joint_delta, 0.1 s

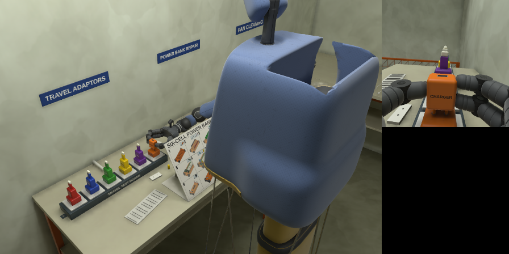R joints 43 44 -80 89 -11 46 132, 690 -11 124, -1 100 0, 100 1 0, 33, tips 0 -34 159, 15 22 159, -15 22 159. Torso joints 919. Base. Camera -462 870 1134, 59 -61 -54, -72 -69 -1

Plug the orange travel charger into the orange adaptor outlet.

R500500500499499500499485t500524488i500481490m500481490 B500500500
